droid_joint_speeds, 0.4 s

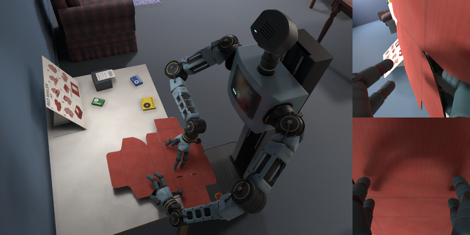R joints 58 20 -96 108 31 -86 5, 402 -3 677, 41 -1 -91, 2 100 0, 112, tips 18 -66 131, 19 66 131, -19 66 131, -19 -66 131. L joints 68 36 -120 59 28 51 24, 549 104 696, 27 -93 -24, 22 30 -93, 49, tips 19 33 131, 19 -33 131, -19 -33 131, -19 34 131. Torso joints 580. Base. Camera 679 622 1839, -25 -57 -79, -94 34 5

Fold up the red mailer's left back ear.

[-0.01, -0.02, -0.07, -0.08, -0.03, 0.09, 0.03, 0.00, 0.000, 0.000, 0.000, 0.000, 0.000, 0.000, 0.000, 0.000, 0.000, 0.000, 0.000, 0.000, 0.00, -0.01, 0.00, -0.01, 0.00, 0.00, 0.00, 0.56, 0.000, 0.000, 0.000, 0.000, 0.000, 0.000, 0.000, 0.000, 0.000, 0.000, 0.000, 0.000, 0.000, 0.000, 0.000, 0.000]
